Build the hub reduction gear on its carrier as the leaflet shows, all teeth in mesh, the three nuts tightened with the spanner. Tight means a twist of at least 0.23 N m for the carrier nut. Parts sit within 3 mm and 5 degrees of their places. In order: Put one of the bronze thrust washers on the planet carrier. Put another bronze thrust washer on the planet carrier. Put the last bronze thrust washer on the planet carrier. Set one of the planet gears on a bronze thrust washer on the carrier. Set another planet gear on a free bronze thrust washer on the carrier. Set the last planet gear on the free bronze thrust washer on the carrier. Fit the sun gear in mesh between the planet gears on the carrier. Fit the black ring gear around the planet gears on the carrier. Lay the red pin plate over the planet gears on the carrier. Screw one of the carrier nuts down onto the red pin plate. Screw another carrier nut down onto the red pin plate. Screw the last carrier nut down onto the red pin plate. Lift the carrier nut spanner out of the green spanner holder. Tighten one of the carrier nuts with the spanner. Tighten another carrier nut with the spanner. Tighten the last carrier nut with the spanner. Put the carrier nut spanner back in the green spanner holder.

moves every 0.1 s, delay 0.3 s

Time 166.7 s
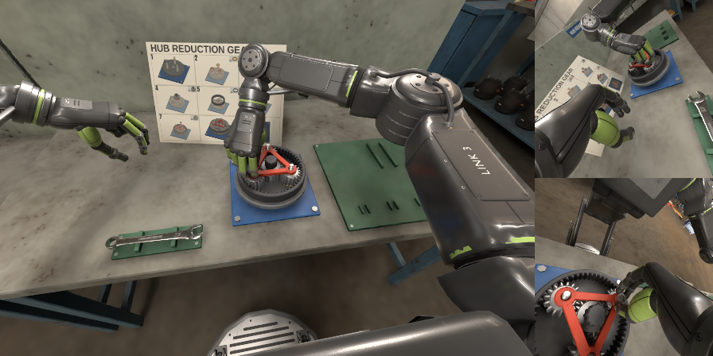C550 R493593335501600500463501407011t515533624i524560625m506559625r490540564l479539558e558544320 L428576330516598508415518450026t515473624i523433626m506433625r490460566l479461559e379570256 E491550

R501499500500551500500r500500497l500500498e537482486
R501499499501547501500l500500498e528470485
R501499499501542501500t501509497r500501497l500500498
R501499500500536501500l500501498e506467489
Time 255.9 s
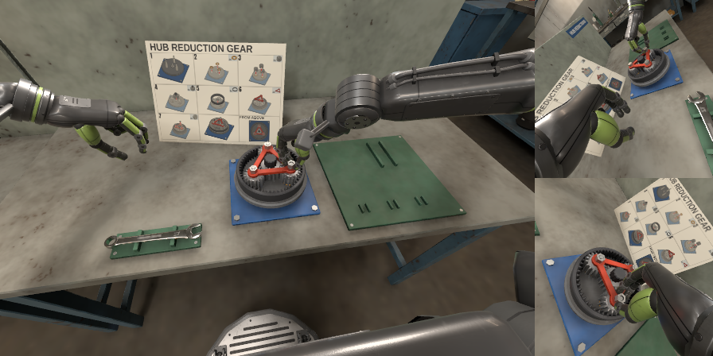C550 R516592338501600499430502571011t515533624i523559625m506558625r490543556l478542551e602521299 L427575330516598508415518451026t515473624i523433626m506433625r490460566l479461559e378569257 E491550

R500499500500554499500e451488523
R500499500500554499500
R500499500500554499500e449494517
R501499500500554499500
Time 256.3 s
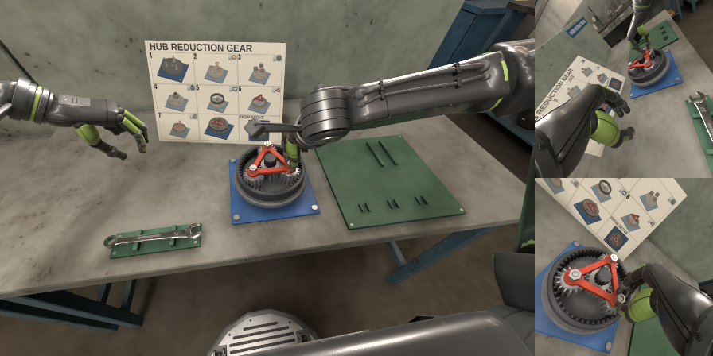C550 R516591338500600499501501600010t515532624i523559625m506557625r490543556l478542551e592523307 L427574330515598508415517450026t515473624i523433626m506433625r490460566l479461559e378569257 E491550

R501499499500554499500e454490506
R501499499500554499500e455483500
R500498500500555500500e459483497
R500498500500554500500e469495499
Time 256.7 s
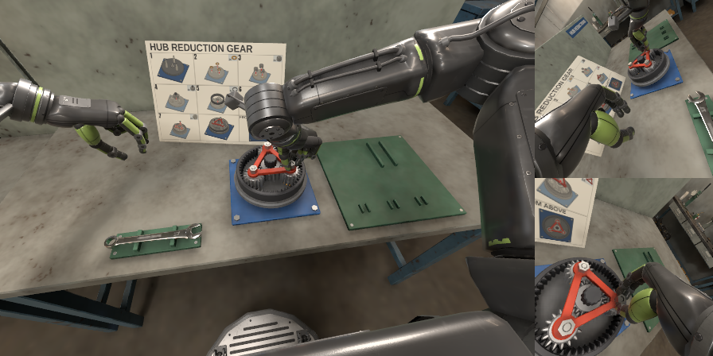C550 R516592339500600499566501576010t513532624i523558625m506557625r490543556l478542551e572521314 L427575330515598508415517451026t515473624i523433626m506433625r490460566l479461559e378569257 E491550

R500498500500542500500t502505499i500498500m500497499
Rt500499500i500499500m500499500
Rt500497500i500502500m500501500
R501499500500499501500t500495500i500504499m500503499
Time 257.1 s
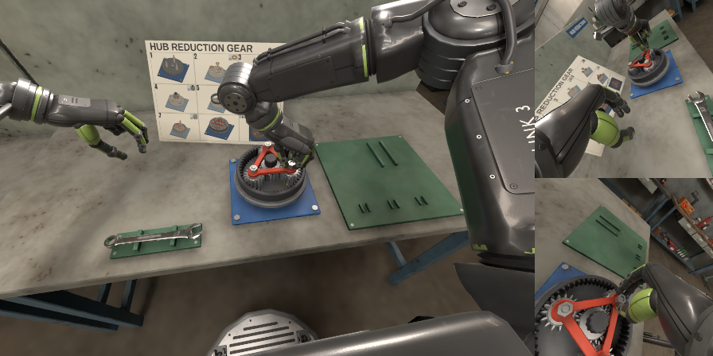C550 R516591339501600499600499497010t512533624i523559625m506558625r490543556l478542551e556516314 L428574330515598508415518450026t515473624i523433626m506433625r490460566l479461559e379569257 E491550

R501499500500486501500t501493500i500507500m500508499r500499502l500499501
R501499500500465501500t502496500i500506500m500509499r500497503l501498505
R501499499499451501500r500498506l500499503e518487494
R501499498500446501500m501502500r500499504l501498505
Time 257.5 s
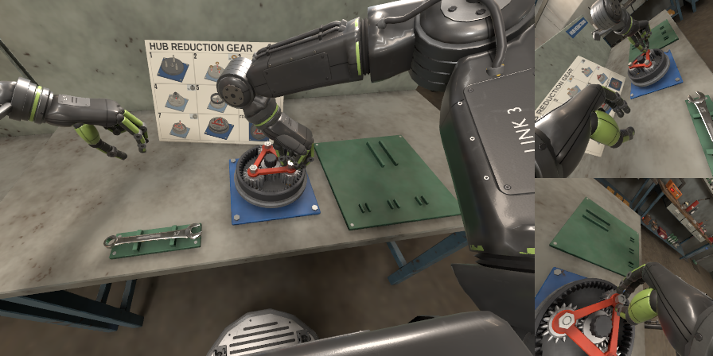C550 R516591339501600499600499491017t512529624i524562625m506561625r490543556l478542551e554517314 L428574330515598508415518451026t515473624i523433626m506433625r490460566l479461559e378569257 E491550

R501499499500446500500t501500500m501499500l500500503
R501499499500446500500r500500502l500500503e537494490
R501499500500446501500r500500502l500500502
R502499499499447501500r500500502e549504487
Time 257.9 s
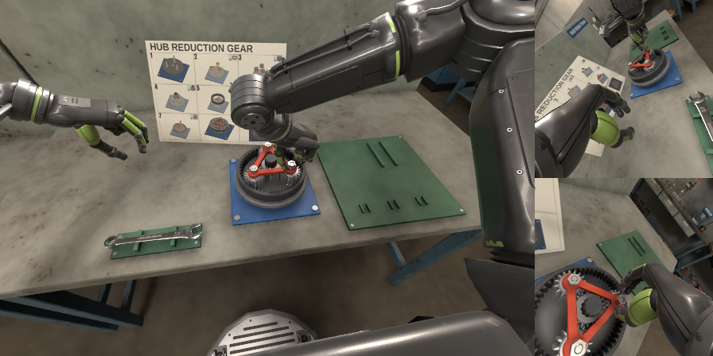C550 R516592339500600499580500560026t514526624i524567625m506569625r490540561l478540556e562512312 L428575330516598508415518451026t515473624i523433626m506433625r490460566l479461559e379569257 E491550

R502499499500446500500r500500502
R501499499500446501500r500500502l501500501e550513482
R502500500499450501500r500500502
R502499500500457501500e531509484
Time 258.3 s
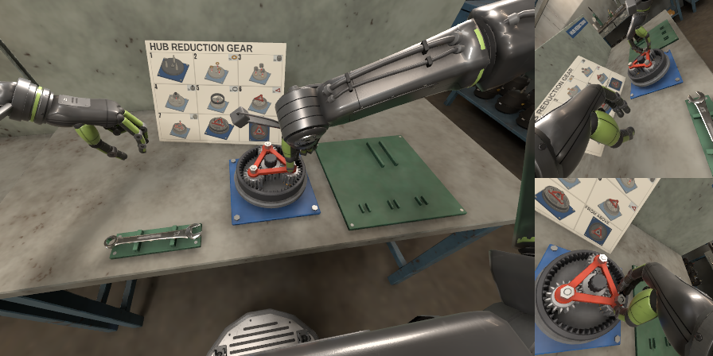C550 R516591339501600498521501598026t515526624i524567625m507567625r490540563l478540558e580512307 L428574330516598508415518451026t515473624i523433626m506433625r490460566l479461559e379569257 E491550

R501499500500462501500l500499501
R501499500499464501500e514505492
R501500500499467501500e512513497
R501499501500468501500e511524502
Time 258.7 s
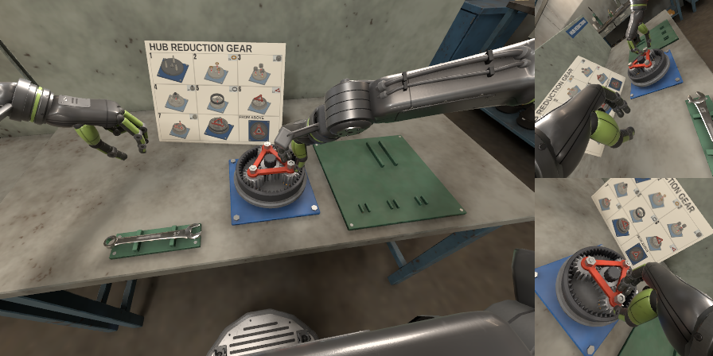C550 R515591338502600499449502586026t515526624i524567625m507567625r490540566l479540559e598517300 L427574330515598508415517450026t515473624i523433626m506433625r490460566l479461559e378569257 E491550

R501499500500467501500
R501499499500465501500
R501499499500464500500
R500499499500461500500
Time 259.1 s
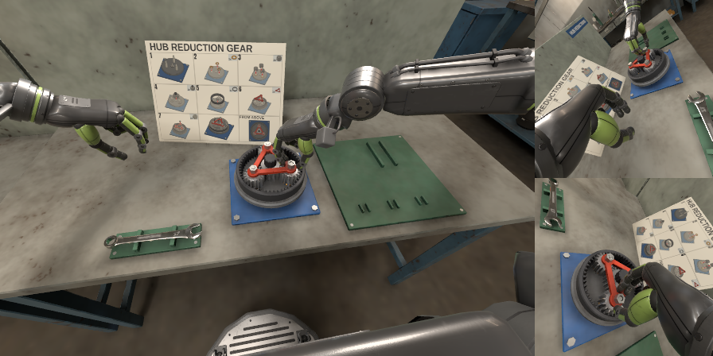C550 R516591339501600499410502545026t515526624i524567625m507567625r490540566l479539560e603522299 L427574330515598508415518450026t515473624i523433626m506433625r490460566l479461559e378569257 E491550

R500499499500454500500e479517520
R500500499500448501500
R499499499500446501500
R500499498500445500500e456507524
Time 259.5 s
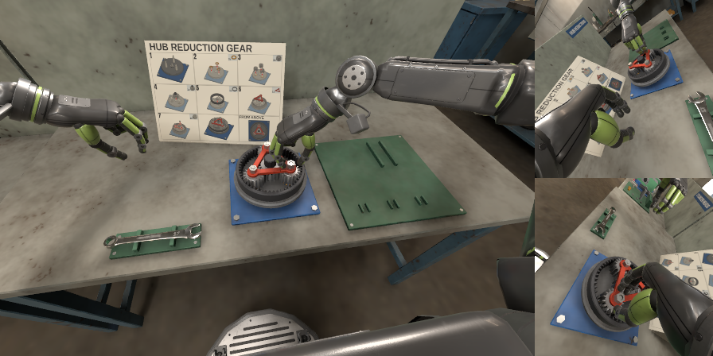C550 R516591339501600499400501498026t515526624i524567625m507567625r490540566l479539560e602533303 L427574330515598508415517451026t515473624i523433626m506433625r490460566l479461559e378569257 E491550

R500499498500445500500
R500499499500445500500e451501518
R501500499500445500500
R501499500501453499500t500504500i500496500m500496500
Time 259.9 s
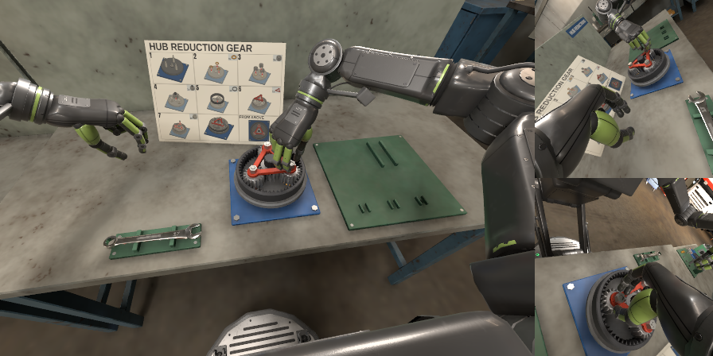C550 R516591338500600500439500421026t515526624i524567625m507567625r490540566l479539560e587538313 L427574330515598508415517450026t515473624i523433626m506433625r490460566l479461559e378569256 E491550

R501500500501474499500
R502499499501493499500m500496500e493497501
Rt500503500i500496500m500496500
R502499500500502499500t500503500m500496500
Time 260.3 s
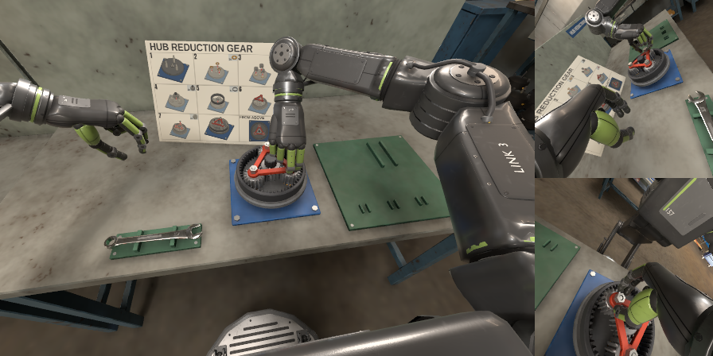C550 R515591338499600499507499400022t515528624i524565625m507566625r490540566l479539560e570539319 L427575330515598508415518450026t515473624i523433626m506433625r490460566l479461559e379569256 E491550

Ri500496500m500496500
R500500499t500503500i500496500m500498500
Rt500503500i500501500m500501500
Rt500501500i500499500m500499500
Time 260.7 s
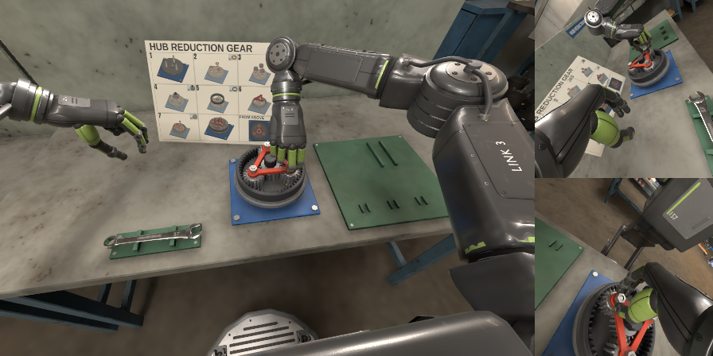C550 R516591339500600499507499400014t515531624i524561625m507561625r490540566l479539560e568539319 L427574330515598508415517451026t515473624i523433626m506433625r490460566l479461559e378569256 E491550

R501499500501507500500t501505499i499497499m500497499r500500499l500500498
R501499499501528500500t501508497i499494498m499494498r500500497l501500497e520500496
R502500499501546500500t501510497i499493498
R502499499500553500500t501510497i499493498m499494498r500500497l501501497e543499487
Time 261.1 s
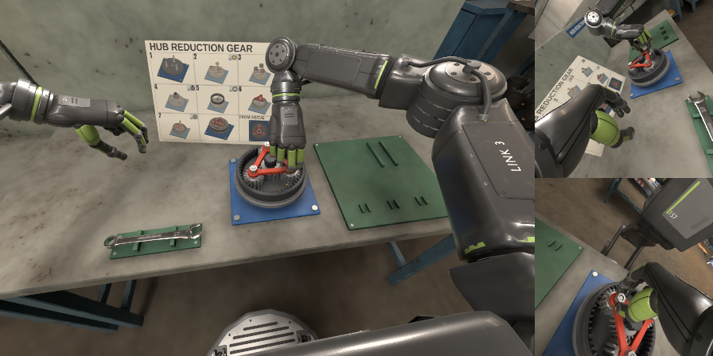C550 R515591338501600499506499400013t515532624i524561626m507561625r490540566l479539560e568539319 L427575330515598508415518450026t515473624i523433626m506433625r490460566l479461559e378569256 E491550

R502499499500555500500m500495498r500500497
R501499499501556500500l501500498e547494478
R501499499501556501500t502510497r500500497l500500498
R501499499501554501500e537488475
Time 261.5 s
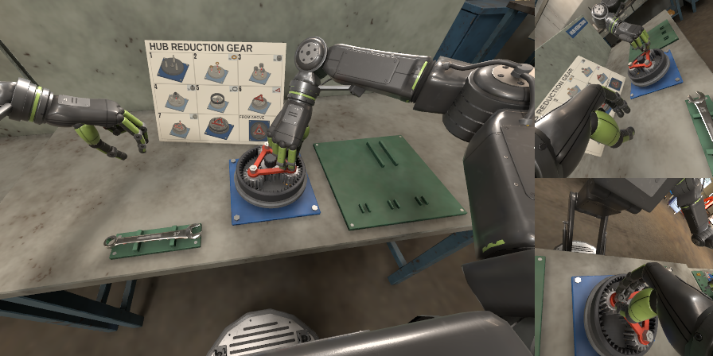C550 R516591338502600500443501418010t514534624i524560625m506558625r490540562l479539556e581538316 L427574330516598508415518451026t515473624i523433626m506433625r490460566l479461559e378569256 E491550

R501499499500551500500m500496499r500501497l500500498e527480477
R501499499500544500500e517476481
R500500499501537500500r500501498l500501498
R500500499501535500500e501473489
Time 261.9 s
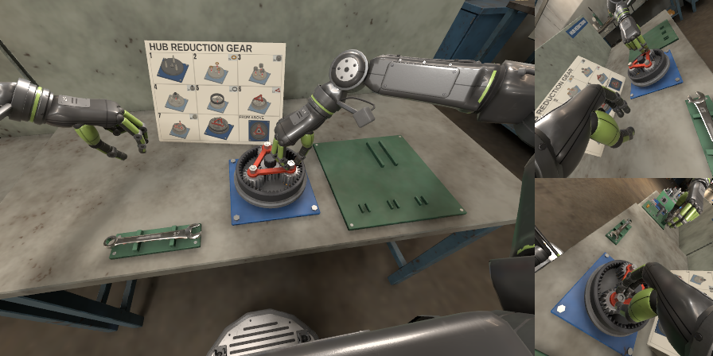C550 R515591339502600499401502486010t514533624i524559625m506558625r490540559l479540554e599535306 L427574330515598508415517450026t515473624i523433626m506433625r490460566l479461559e378569256 E491550

R500499499501533500500r499501499
R501500499500531500500e497486496
R500500499500531500500t503511497m500497499r499501499l500501499e499502502
R500500499500533500500e498512507
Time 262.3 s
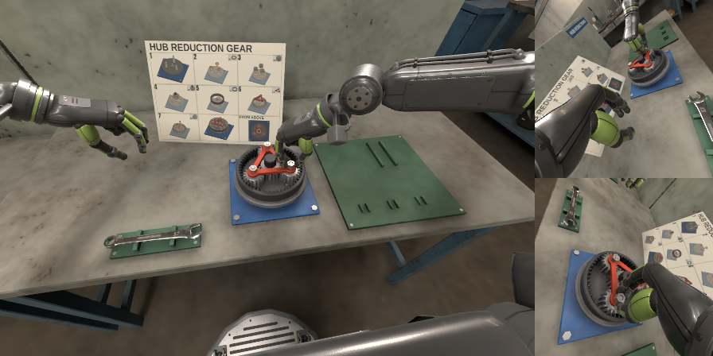C550 R516592339501600499409502541010t514533624i524559625m506558625r491541557l479540552e603524300 L427574330515598508415517451026t515473624i523433626m506433625r490460566l479461559e378569257 E491550

R500500499500538500500e494518513
R500500500500543499500e483514519
R500500500501548499500
R499500500501552499500e456490523
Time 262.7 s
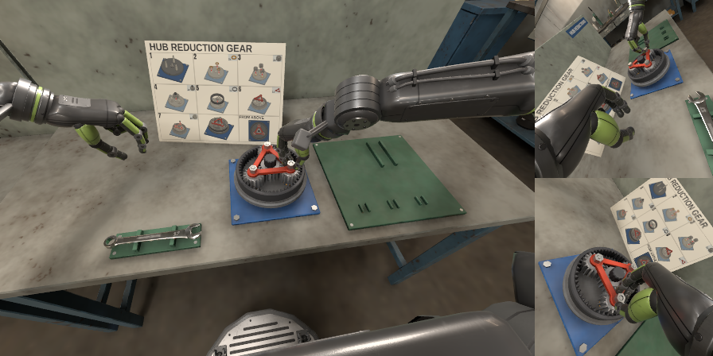C550 R516591338501600499438502579010t515533624i524559625m506558625r490542556l478541551e602522300 L427574330515598508415517451026t515473624i523433626m506433625r490460566l479461559e378569257 E491550

R499500500500555499500
R500500500500556499500e446487519
R500500500500556499500
R500500500500555499500e452497512
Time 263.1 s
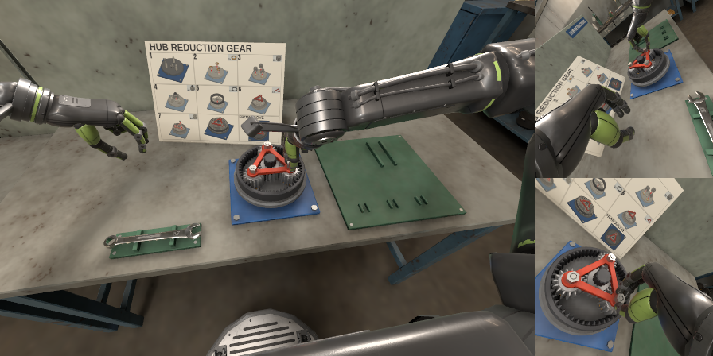C550 R516591339500600499506501600010t514532624i524558625m506557625r490542556l478541551e591523308 L427574330515598508415517451026t515473624i523433626m506433625r490460566l479461559e378569257 E491550

R500500499500555499500e452489505
R500500500500556499500e455485500
R500500500500556499500e460489498
R500500500499554500500t504510498i499496499m500498499r500501500
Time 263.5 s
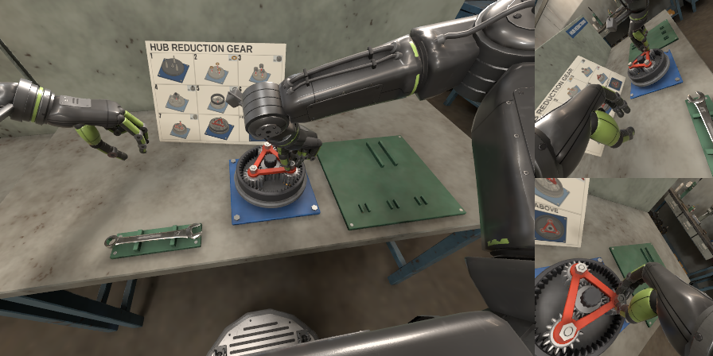C550 R516592339499600499571501571010t514532624i524558625m506557625r490542556l478541551e570520315 L427575330515598508415518451026t515473624i523433626m506433625r490460566l479461559e378569257 E491550

R501500500499536500500t502504499i499498499m500499499e486505502
R501500500t500499500i500500499m500499500r500499500
Rt500497500i500502500m500502500r500499500
R501500499499497500500t501495500i500505500m500504500
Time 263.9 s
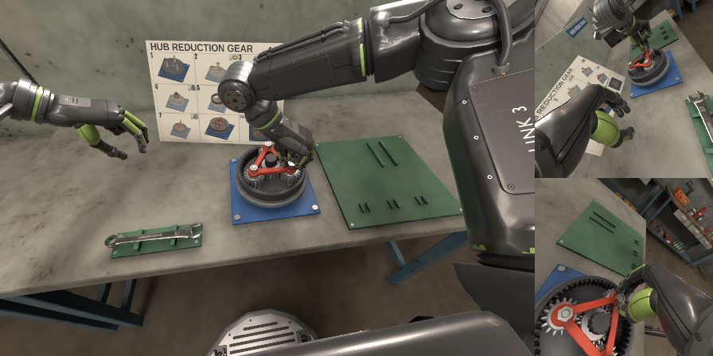C550 R516592339500600500600500497010t514533624i524559625m506558625r490542556l478541551e555516314 L428575330516598508415518450026t515473624i523433626m506433625r490460566l479461559e379569257 E491550

R500500499499479500500t501493500i500508501m500509500r500500503l500499503
R500499498499459501500t502495500m500508500r500499504
R501498498500448501500t501498500r500497505l501498506e520487493
R502499498500445501500m500501500r500499506
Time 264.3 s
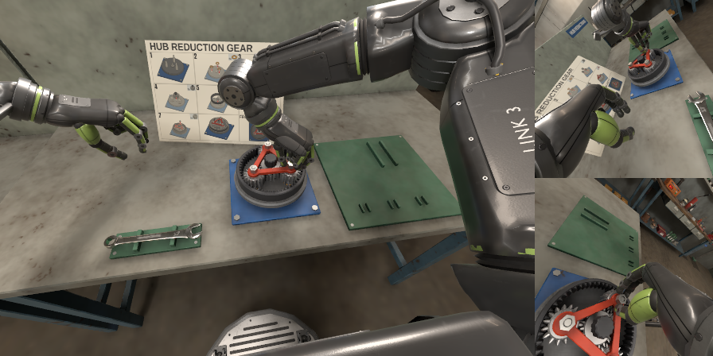C550 R516592339501600499600499490018t513528624i524562625m506561625r490542556l478541551e554516314 L428574330515598508415517450026t515473624i523433626m506433625r490460566l479461559e379569257 E491550

R502499499500445500500t500501500l500500503
R501499500500445500500r500501503l500500502e538495491
R501499499500445500500r500500502l500500502
R501499499500446501500e549504486
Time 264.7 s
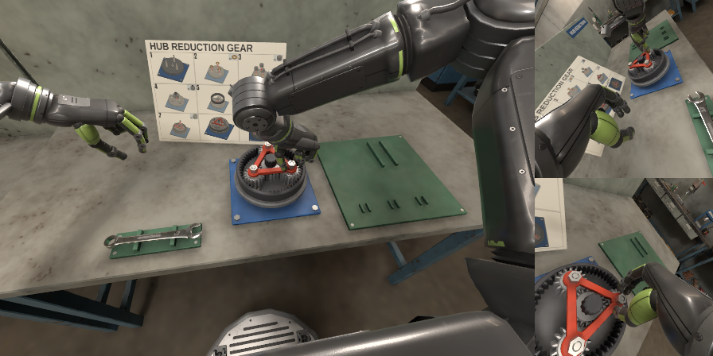C550 R516592338500600499578501563027t515525624i524567626m506568625r490540563l479539557e562512312 L428574330516598508415518450026t515473624i523433626m506433625r490460566l479461559e379569257 E491550

R501499499499446501500r500500501
R501499499499446501500e550514482
R499499498500450501500i501496499
R496499497500456501500i501494499e526505485
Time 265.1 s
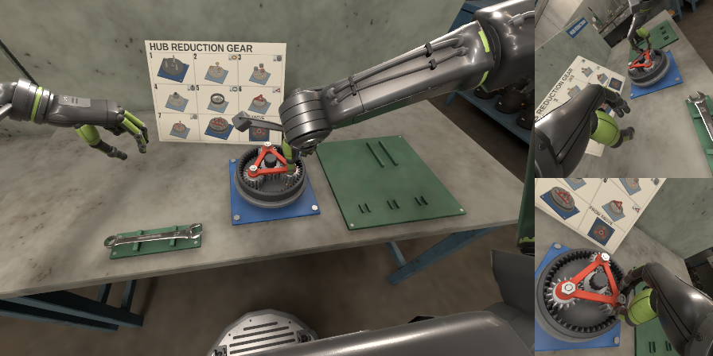C550 R516592338501600499516501599027t515526624i524568626m506568625r490540565l478539559e581511307 L427575330516598508415518451026t515473624i523433626m506433625r490460566l479461559e378569257 E491550

R493499495498460501500i502493498e514502490
R491499492498463502500i503492498e511506495
R490499491498464502500i505491498e513518500
R490498488498465502500i506491498e511533506
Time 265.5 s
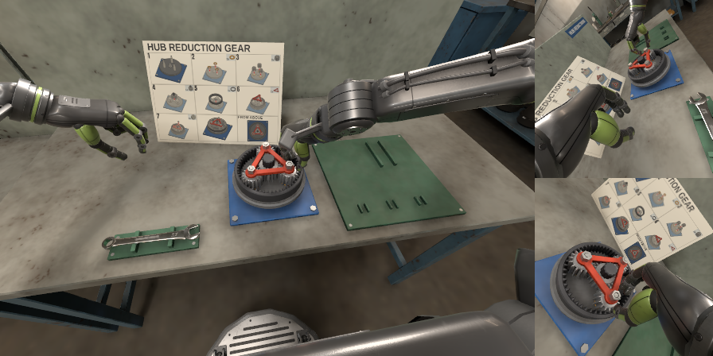C551 R517592339503600500442502581029t515526624i519572626m506568625r490540566l478539559e597515299 L427574330515599508415517450026t515473624i523433626m506433625r490460566l479461559e377569256 E491550

R496498494499466501500i503498500e511542508
R500500500498464501500i501503501e506545511
R502502502498462501500i500504501
R502502501499459501500
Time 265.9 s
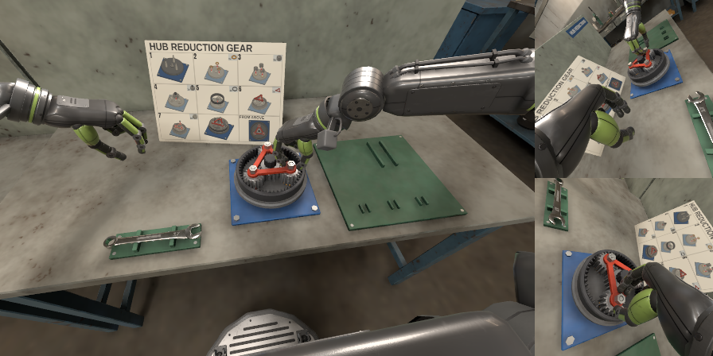C550 R515591338502600501409502542024t515526624i524563624m506567625r490540566l478539559e604522299 L427574330515598508415518450026t515473624i523433626m506433625r490460566l479461559e378569256 E491550

R501501499499453500500
R499499498500448500500
R499498498500445500500
R499499499499444500500e453505524
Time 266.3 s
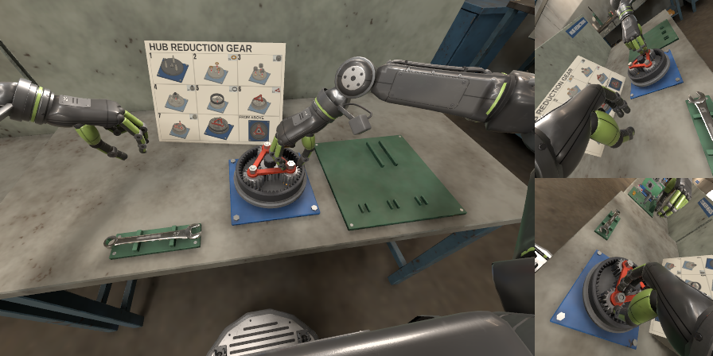C550 R516592338501600500401501484026t515526624i524567625m506567625r490540566l478539559e602537304 L427575330515598508415517451026t515473624i523433626m506433625r490460566l479461559e378569256 E491550

R500499499499444500500
R500500499500445499500e452499516
R500500499500445499500e451493513
R500498499500455499500t500505500i500496500m500495500e462487507
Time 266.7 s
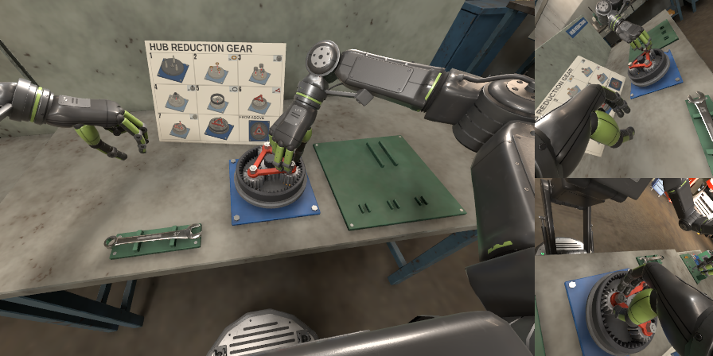C550 R516592338500600500444500417026t515526624i524567625m506567625r490540566l478539559e587543314 L427575330515598508415517450026t515473624i523433626m506433625r490460566l479461559e378569256 E491550

R501498499501478499500
R502498499501495499500m500495500
R503499499500502499500t500504500i500496500m500495500
Rt500504500i500496500m500495500
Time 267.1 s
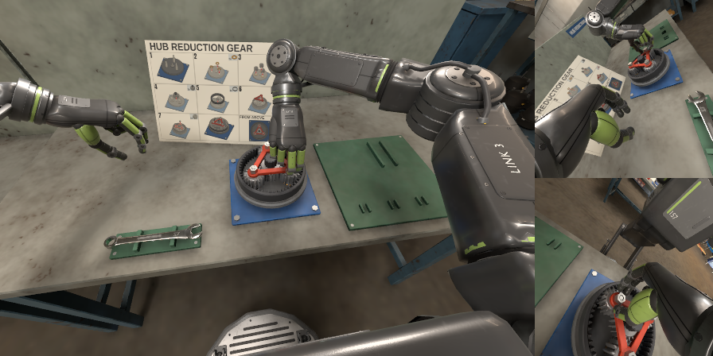C550 R515592338499600499511499401022t515528624i524565625m506565625r490540566l478539559e569540319 L427575330515598508415518450026t515473624i523433626m506433625r490460566l479461559e379569256 E491550

Rt500504500i500496500m500495500
Rt500499500i500496500m500499499
Ri500496500m500500499
Ri500496500
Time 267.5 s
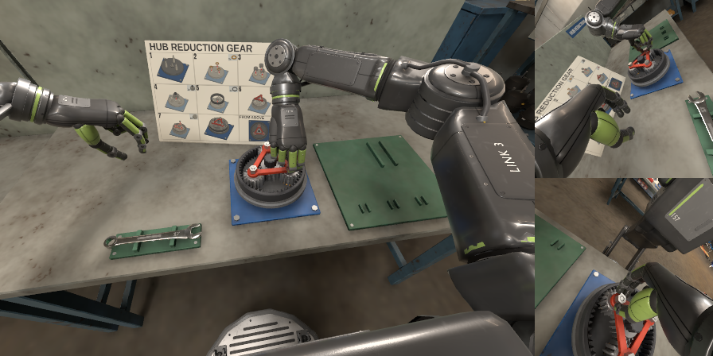C550 R516592338500600499510499400013t515532625i524561625m507560626r490540566l478539559e568539319 L427574330515598508415517451026t515473624i523433626m506433625r490460566l479461559e378569256 E491550

R501500500501511500500t501506499i499500500m500497499
R500500500501532500500t501510498i499498499m499494499r500500498l501500498e522499495
R501499500500548500500t501509498r500500497
R501499500500555500500t500508498i499496498m500494498l501500497
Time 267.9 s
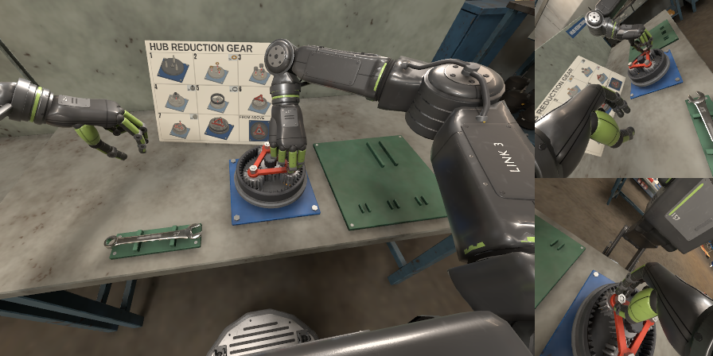C550 R516592338501600500508500400013t515530625i524558626m507560625r490540566l478539559e568539319 L427574330515598508415518451026t515473624i523433626m506433625r490460566l479461559e378569256 E491550

R501499500500555500500t500509497i499495498m500494497r500500497e546497482
R501499500501555500500t500510497r500500497l501500498
R501499500501555500500t500511496m499493497l501501498
R501499500501553501500t500511497r500500497l500500498e537488475
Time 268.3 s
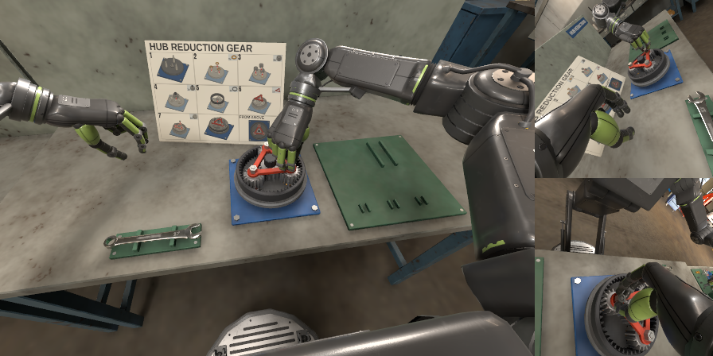C550 R515592338502600500441501419011t515533624i524559625m506559626r490540563l479539557e581540316 L427574330516598508415518451026t515473624i523433626m506433625r490460566l479461559e378569256 E491550

R501499500501550501500l500500498e527479477
R501499500501544500500r500501497l500500498
R501499500500538500500e508475486
R500499500500535500500
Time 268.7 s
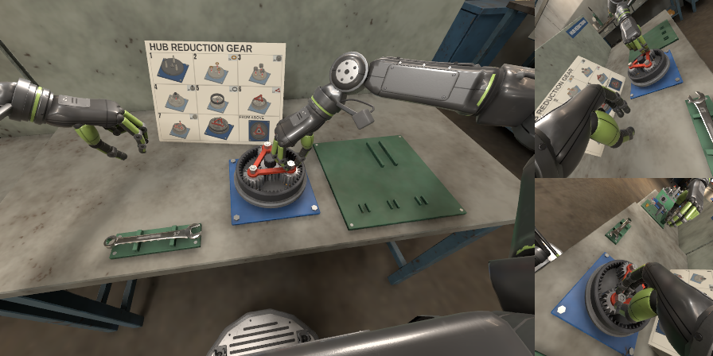C550 R515592338501600499401501487010t515534624i524559625m506559625r490540560l479540554e599536306 L427574330515598508415518451026t515473624i523433626m506433625r490460566l479461559e378569257 E491550

R500499500500534500500i498494498r500501498l500501499
R501499500500532500500e497488497
R501499500501532500500e498502502
R501499500501536499500t500511497i499495499m501495498r499501499l500501499e495512509
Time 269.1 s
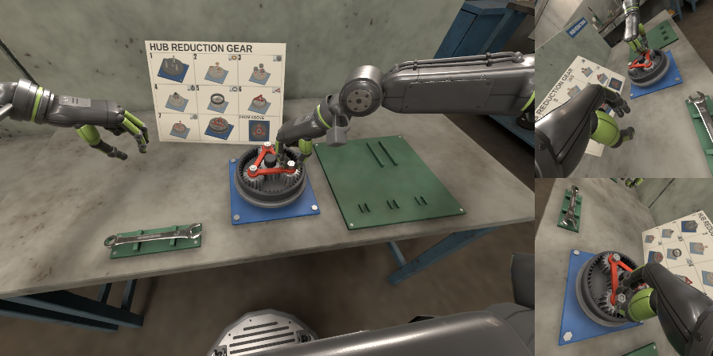C550 R516592338501600499409502542009t515533624i524558625m506558625r490541558l479540552e604525300 L427575330515598508415518451026t515473624i523433626m506433625r490460566l479461559e378569257 E491550

R501499501501541500500
R501499501501545500500
R501499500500550500500
R500499500500554500500
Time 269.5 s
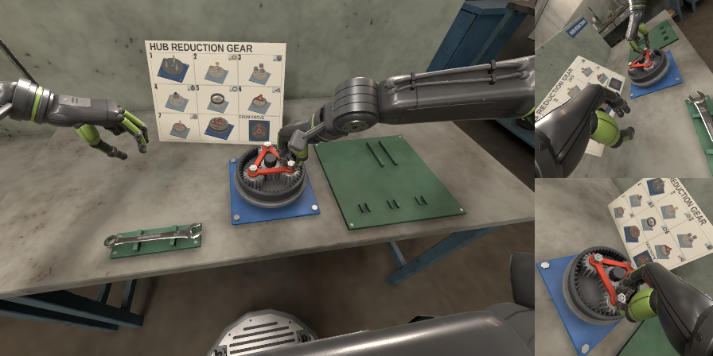C550 R516592338501600499435502576009t515534624i524558625m506558625r490542556l478541551e603524300 L427574330515598508415518451026t515473624i523433626m506433625r490460566l479461559e378569257 E491550

R500499501500555499500e448488521
R501499500500555499500
R501499500501556499500e450497515
R501499500500556499500e453497510
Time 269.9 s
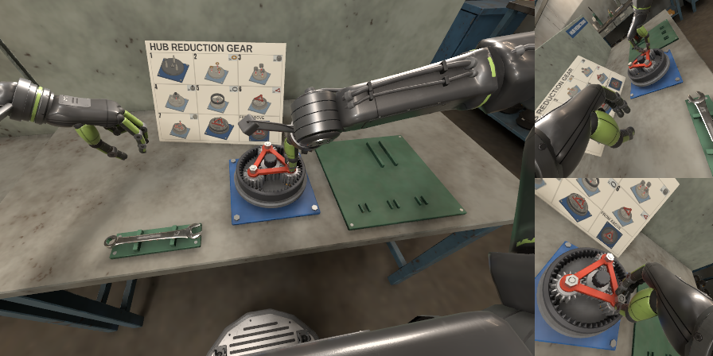C550 R516592338500600499513501599010t514533625i524557625m507558625r490542556l478542551e589522308 L427574330515598508415517450026t515473624i523433626m506433625r490460566l479461559e378569257 E491550

R501499499500556499500e455489503
R501499499500555500500e458486499
R501499499500555500500t505512496i499497498r500501500e467495500
R500499500500549500500t503508498i499498499m499496498
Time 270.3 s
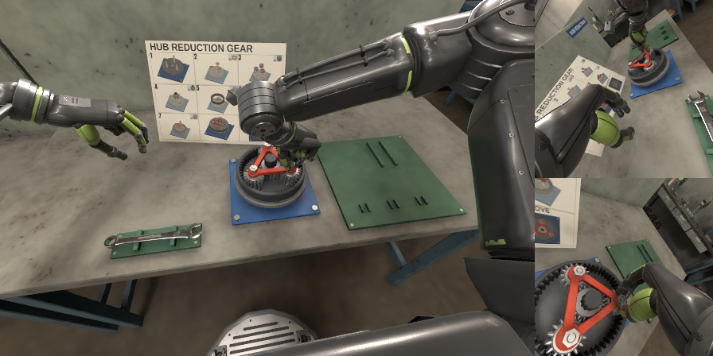C550 R516592339500600499582500557010t512533624i524557625m507558625r490542556l478542551e568519314 L427574330515598508415517450026t515473624i523433626m506433625r490460566l479461559e379569257 E491550

R500499500499527500500t501502500i500499500m500499500r500500499
Rt500498500i500501500m500501500r500499500
R501499499500499501500t500496500i500503500m501503500
R501499499500491501500t501493500i500508500m500507500r500500501l500500501
